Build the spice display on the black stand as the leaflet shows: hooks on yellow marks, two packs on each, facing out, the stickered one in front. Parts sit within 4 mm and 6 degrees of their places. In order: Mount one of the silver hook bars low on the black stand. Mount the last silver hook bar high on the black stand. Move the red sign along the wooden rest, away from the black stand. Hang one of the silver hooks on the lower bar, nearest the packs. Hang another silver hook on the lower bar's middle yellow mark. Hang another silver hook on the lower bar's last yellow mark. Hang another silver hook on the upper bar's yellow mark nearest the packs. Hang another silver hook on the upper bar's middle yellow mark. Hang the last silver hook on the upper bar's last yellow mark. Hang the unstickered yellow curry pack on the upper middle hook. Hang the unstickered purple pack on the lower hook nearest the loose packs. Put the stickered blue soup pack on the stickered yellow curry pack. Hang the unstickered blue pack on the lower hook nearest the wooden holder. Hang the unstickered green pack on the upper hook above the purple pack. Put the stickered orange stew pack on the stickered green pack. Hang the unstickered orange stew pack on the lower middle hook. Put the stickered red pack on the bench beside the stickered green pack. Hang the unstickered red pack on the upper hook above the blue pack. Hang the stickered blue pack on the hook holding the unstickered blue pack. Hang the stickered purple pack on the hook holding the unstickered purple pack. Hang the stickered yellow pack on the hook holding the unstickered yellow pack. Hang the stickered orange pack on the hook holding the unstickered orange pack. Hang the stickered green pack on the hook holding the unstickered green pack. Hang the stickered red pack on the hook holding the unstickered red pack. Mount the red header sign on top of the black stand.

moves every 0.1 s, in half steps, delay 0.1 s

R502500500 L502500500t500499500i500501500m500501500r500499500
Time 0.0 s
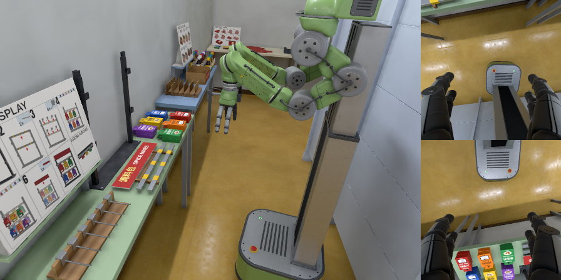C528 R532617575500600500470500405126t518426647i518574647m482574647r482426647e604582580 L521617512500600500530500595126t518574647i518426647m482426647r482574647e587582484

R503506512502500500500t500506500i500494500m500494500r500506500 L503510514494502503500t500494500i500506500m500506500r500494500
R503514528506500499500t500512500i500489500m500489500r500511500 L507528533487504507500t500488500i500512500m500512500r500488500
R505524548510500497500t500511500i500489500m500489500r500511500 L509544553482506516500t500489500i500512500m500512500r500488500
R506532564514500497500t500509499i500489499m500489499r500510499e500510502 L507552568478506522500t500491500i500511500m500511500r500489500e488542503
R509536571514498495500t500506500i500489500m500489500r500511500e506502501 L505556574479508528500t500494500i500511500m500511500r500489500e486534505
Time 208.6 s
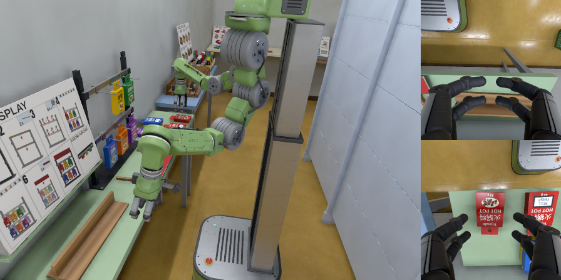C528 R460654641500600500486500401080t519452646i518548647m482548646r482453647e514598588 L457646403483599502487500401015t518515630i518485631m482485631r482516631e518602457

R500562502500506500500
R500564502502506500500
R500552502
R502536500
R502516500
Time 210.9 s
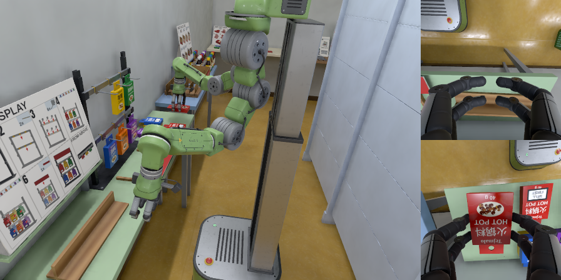C528 R456647635496600502481501402065t518460646i518541646m482540646r482459646e516598584 L457646403483599502487500401015t518515630i518485631m482485631r482516631e518602457

R473458403499500510500 Le498506498
R474464396499498510500
R474464396499498510500
R472464399500500512500
R472464399500500512500
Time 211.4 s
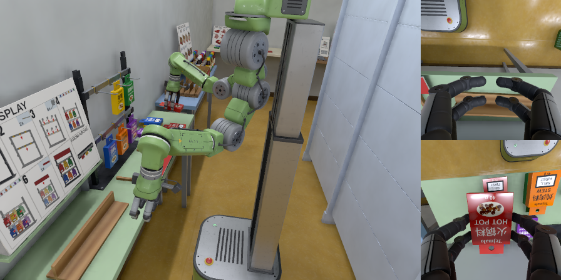C528 R448637608486599504482501402065t518460646i518541646m482541646r482459646e522598573 L457646403483599502487500401015t518515630i518485631m482485631r482516631e518603457

R472464399500500512500
R474464398500498512500
R474464398500498512500
R474466398500500514500
R476464396500500518500
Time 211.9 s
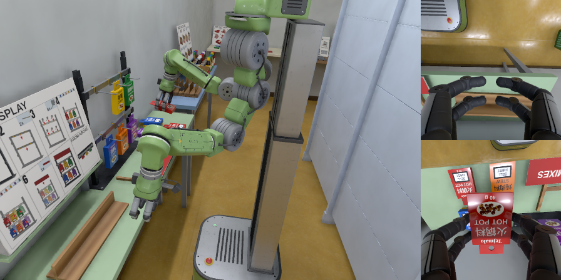C528 R440627582475597505482501402065t518460646i518541646m482541646r482459646e526596566 L457646403483599502487500401015t518515630i518485631m482485631r482516631e518603457

R482464397501498522500
R486464397501498526500
R489464399502498530500
R493464402504498534500
R498466407505498538500
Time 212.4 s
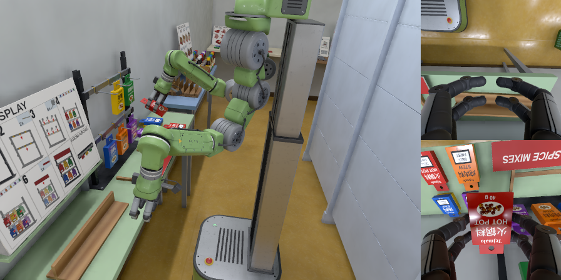C528 R435616552449586509483500401065t518460646i518541646m482541646r482459646e533598563 L457646403483599502487500401015t518515630i518485631m482485631r482516631e518603457

R501470413505498540500
R501472419503498540500
R502472423503498540500
R504474423505498540500e513524506 Le500498500
R504474421505498540500
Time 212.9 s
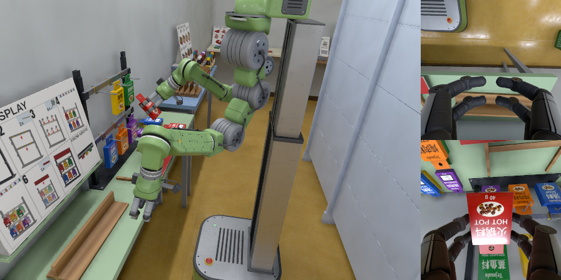C528 R435609532424564512484499401065t518460646i518541646m482541646r482459646e539604564 L457646403483599502487500401015t518515630i518485631m482485631r482516631e518603457

R502472421505498540500
R500472423507496539500
R502474425507496539500
R502474423506498542500
R502474423506498542500
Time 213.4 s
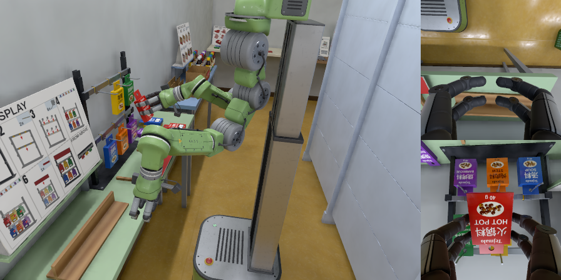C528 R434601509405529514486500401065t518460646i518541646m482541646r482459646e536608561 L457646403483599502487500401015t518515630i518485631m482485631r482516631e518603457

R499472419505498540500
R493474418505498538500
R479478416504498532500
R465484418503498526500
R464490438502498514500
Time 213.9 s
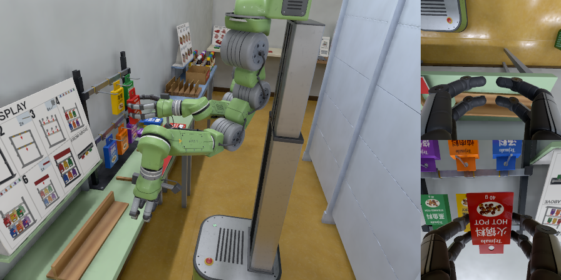C528 R428594487401500513487500401065t518460646i518541646m482541646r482459646e529608546 L457646403483599502487500401015t518515630i518485631m482485631r482516631e518603457

R470494460
R484496484500498500500
R496498499
hold
hold
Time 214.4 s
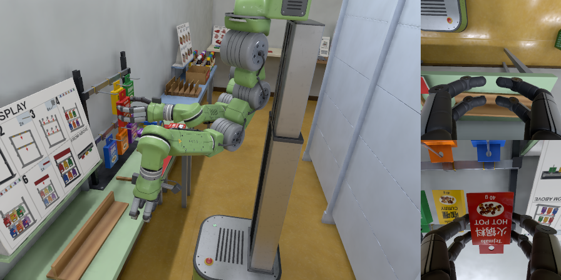C528 R425594483401500513487500401065t518460646i518541646m482541646r482459646e526607541 L457646403483599502487500401015t518515630i518485631m482485631r482516631e518603457

hold
hold
hold
R503498504
hold
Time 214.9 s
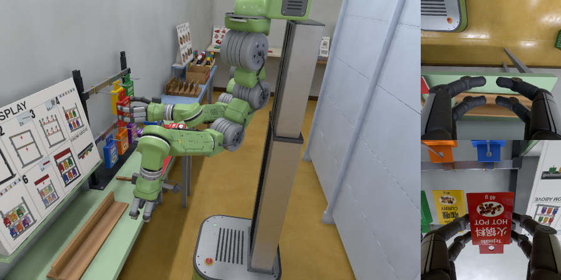C528 R425594483401500513487500401065t518460646i518541646m482541646r482459646e526607541 L457646403483599502487500401015t518515630i518485631m482485631r482516631e518603457

R503498504
Ri499480497m499480497r499520497
hold
R496498503e498488500 Le502488502
R485498506
R475500509
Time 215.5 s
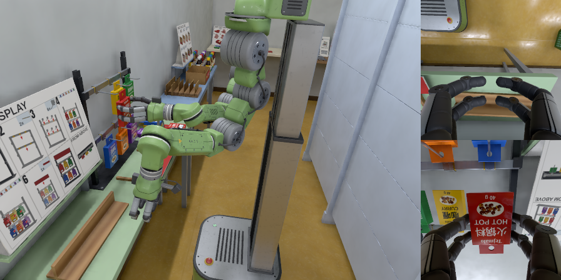C528 R423594484401500513487500401065t518460646i518541646m482541646r482459646e525605541 L457646403483599502487500401015t518515630i518485631m482485631r482516631e518601457

R467504508500498500500
R461502507
R455500508
R457496508
R461494507t501514498i499480497m499480497r499520497
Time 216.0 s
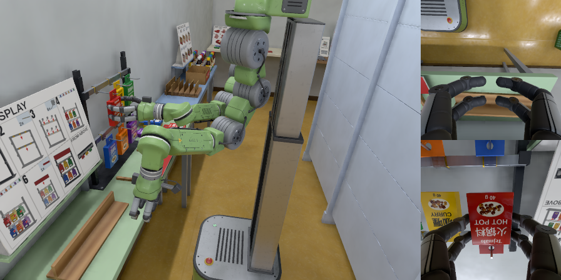C528 R412595485401500512488500401065t518460646i518541646m482541646r482459646e520604539 L457646403483599502487500401015t518515630i518485631m482485631r482516631e518601457

R471496506i499480497m499480497r499520497
R483498506i499480497m499480497r499520497
R493500505i499480497m499480497r499520497
R498504502i499480497m499480497r499520497
R502504502i499480497m499480497r499520497
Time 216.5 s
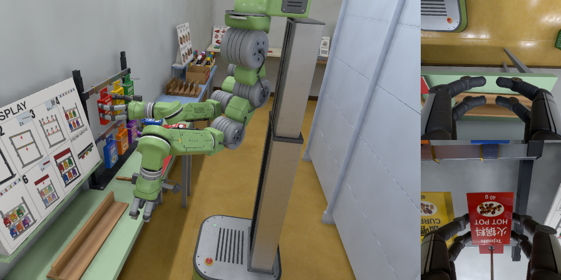C528 R407595486401500512488500401065t519460646i518541646m482540646r482459646e518603538 L457646403483599502487500401015t518515630i518485631m482485631r482516631e518601457

hold
R502500502
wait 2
Rt500507499i499490499m499490499r499510499
Rt501500500i500499500m500499500r500500501
Rt500499500i500501500m500501500r500499500
Rt500499500i500501500m500501500r500499500
Rt500499500i500502500m500502500r500499500
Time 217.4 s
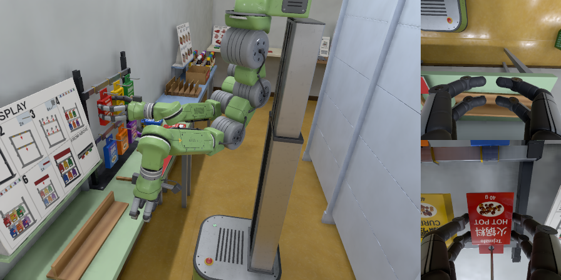C528 R407595486401500512488500401070t519457646i518543646m482543646r482457647e518603538 L457646403483599502487500401015t518515630i518485631m482485631r482516631e518601457

Rt500498500i500502500m500502500r500498500
Rt500493500i500506500m500506500r500494500
Rt499495500
Ri500503500m500504500r500497500
Rm500501500
R516498500
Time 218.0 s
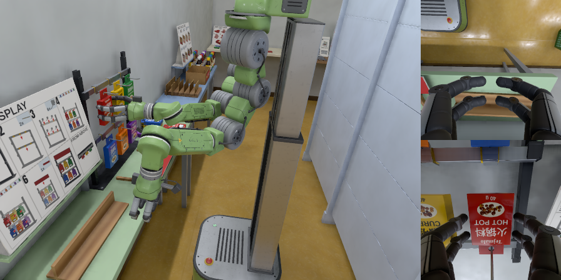C528 R407595486401500512488500401081t518452646i518548646m482548646r482452647e518603538 L457646403483599502487500401015t518515630i518485631m482485631r482516631e518601457

R540498499
R567498501
R592498508
R595504530499500494500
R581512560498502484500
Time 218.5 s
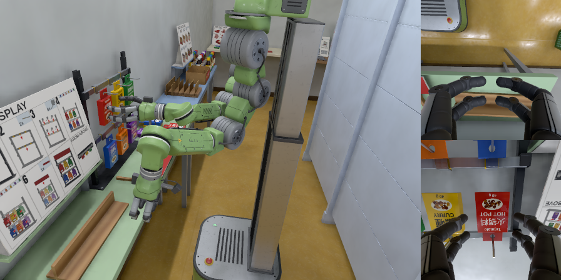C528 R422596487401501511489500401081t518452646i518548646m482548646r482452647e527607546 L457646403483599502487500401015t518515630i518485631m482485631r482516631e518601457

R554520586497502474500
R527524599496502466500
R512528607495502460500
R506528608494500458500
R506528604497500460500
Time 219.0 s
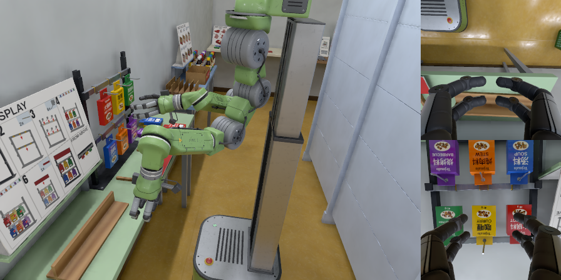C528 R432603511405529511489500401081t518452646i518548646m482548646r482452647e538606563 L457646403483599502487500401015t518515630i518485631m482485631r482516631e518601457

R508528604497502460500
R508528606497502460500
R508528606495500460500
R506528604495500460500
R504530604495500460500
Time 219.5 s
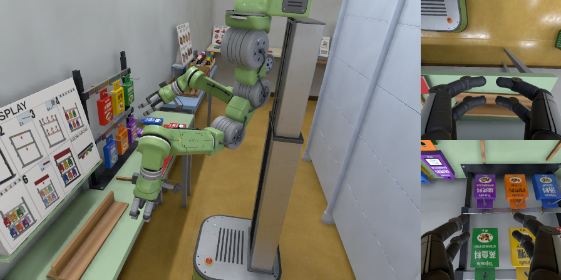C528 R434612538422562508490500401081t518452646i518548646m482548646r482452647e545602567 L457646403483599502487500401015t518515630i518485631m482485631r482516631e518601457

R502532605497500460500
R500536605497502460500
R494538604497502462500t500501500i500499500m500499500r500501500
R489540602495500464500
R487542603495500464500
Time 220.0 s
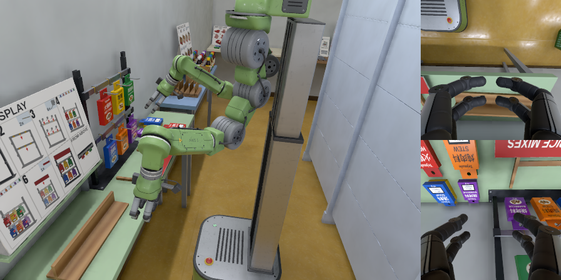C528 R434622566448585505490500401080t518452646i518548646m482548646r482452647e535599564 L457646403483599502487500401015t518515630i518485631m482485631r482516631e518601457

R485544601497502464500
R483544597498502466500
R481546597498500468500
R478548596498500470500
R476548596498500470500
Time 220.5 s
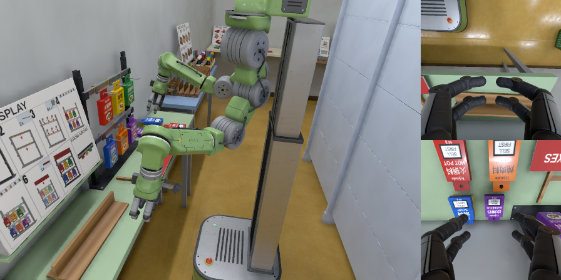C528 R430635592477597501490499400080t518452646i518548646m482548646r482452647e513593572 L457646403483599502487500401015t518515630i518485631m482485631r482516631e518601457

R476552590498500470500
R472560578501500474500
R473560558502500484500
R476550529501500494500
R485532510
